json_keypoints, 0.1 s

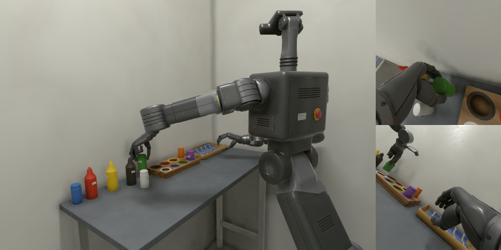R 493 -84 92, 55 54 -64, 45 45 77, 31, tips 15 24 124, 21 70 125, 4 70 125, -12 71 122, -28 73 109. L 519 429 106, 2 -1 -100, -40 -91 0, 42, tips 14 -16 124, 24 -73 126, 6 -72 125, -10 -42 57, -22 -41 51. Base. Camera -572 827 448, 84 -53 -16, -54 -84 -3
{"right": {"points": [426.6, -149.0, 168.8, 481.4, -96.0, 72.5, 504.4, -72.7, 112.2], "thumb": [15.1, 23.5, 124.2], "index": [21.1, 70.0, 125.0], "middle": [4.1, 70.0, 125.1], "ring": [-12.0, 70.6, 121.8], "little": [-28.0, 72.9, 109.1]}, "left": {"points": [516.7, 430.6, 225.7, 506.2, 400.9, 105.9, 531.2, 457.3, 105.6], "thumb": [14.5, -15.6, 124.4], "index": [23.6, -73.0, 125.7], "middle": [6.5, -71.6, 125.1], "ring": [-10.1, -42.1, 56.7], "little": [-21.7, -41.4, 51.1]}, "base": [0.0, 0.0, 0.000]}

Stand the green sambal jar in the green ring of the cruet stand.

{"right": {"points": [426.6, -149.1, 168.6, 481.4, -96.1, 72.5, 504.3, -72.9, 111.9], "thumb": [15.2, 23.4, 124.2], "index": [21.1, 69.7, 125.2], "middle": [4.1, 70.8, 125.1], "ring": [-12.1, 70.9, 121.8], "little": [-27.9, 72.7, 109.0]}, "left": {"points": [515.8, 405.8, 244.2, 505.7, 384.1, 124.3, 528.6, 424.6, 124.1], "thumb": [15.4, -26.1, 123.4], "index": [22.8, -67.1, 124.7], "middle": [6.5, -67.2, 124.1], "ring": [-10.3, -43.0, 55.7], "little": [-21.3, -41.3, 50.9]}, "base": [0.0, 0.1, 0.000]}
